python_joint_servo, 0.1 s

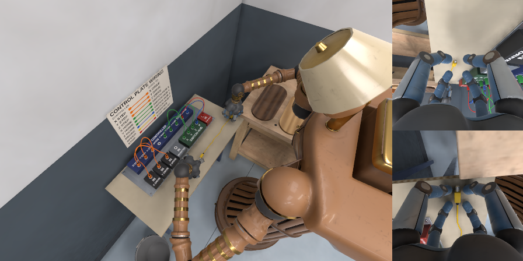R joints 86 74 -114 127 62 -82 -78, 457 -392 19, 0 0 -100, -57 82 0, 42, tips 0 -31 179, 31 0 179, 0 31 179, -31 0 179. L joints 73 60 -106 131 68 -70 -67, 491 118 80, 8 -49 -87, 59 72 -35, 43, tips 0 31 179, 31 0 179, 0 -31 179, -31 0 179. Torso joints 393. Base. Camera 230 510 1221, 28 -46 -84, -86 -50 -1
right.servo_j([1.500, 1.285, -1.985, 2.219, 1.087, -1.428, -1.364])
right.gripper.move(0.042)
right.move_thumb(0.000, -0.031, 0.179)
right.move_index(0.031, 0.000, 0.179)
right.move_middle(0.000, 0.031, 0.179)
right.move_ring(-0.031, 0.000, 0.179)
left.servo_j([1.281, 1.053, -1.858, 2.292, 1.185, -1.221, -1.161])
left.gripper.move(0.043)
left.move_thumb(0.000, 0.031, 0.179)
left.move_index(0.031, 0.000, 0.179)
left.move_middle(0.000, -0.031, 0.179)
left.move_ring(-0.031, 0.000, 0.179)
torso.move(0.393)
base.move(0.000, 0.000, 0.000)

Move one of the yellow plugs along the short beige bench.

right.servo_j([1.501, 1.286, -1.985, 2.220, 1.086, -1.428, -1.364])
right.gripper.move(0.037)
right.move_thumb(0.000, -0.027, 0.178)
right.move_index(0.027, 0.000, 0.179)
right.move_middle(0.000, 0.026, 0.179)
right.move_ring(-0.027, 0.000, 0.179)
left.move_thumb(0.000, 0.031, 0.178)
left.move_middle(0.000, -0.032, 0.178)
left.move_ring(-0.032, 0.000, 0.178)
